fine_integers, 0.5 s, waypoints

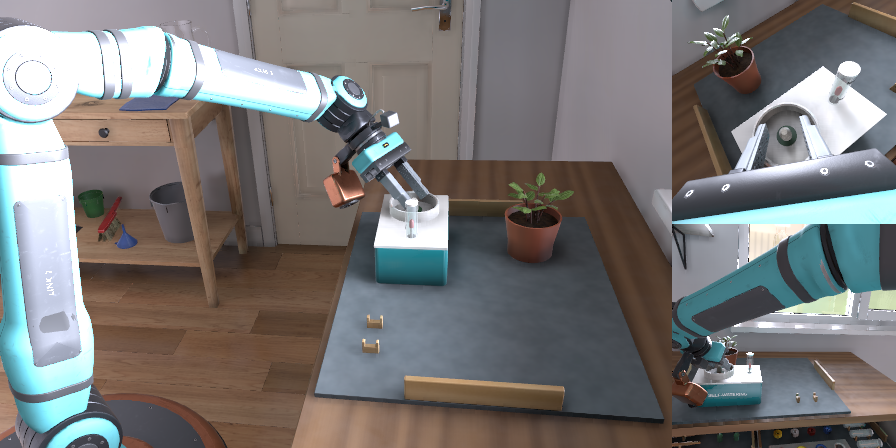R 529 483 119, 70 -19 -69, -26 -96 0, 44. Camera 779 -525 633, -33 81 -48, 94 35 -6
52887,48334,11880,27687,-3703,11810,4371

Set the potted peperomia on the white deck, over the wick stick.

60124,49830,18011,30055,-1091,8336,6900
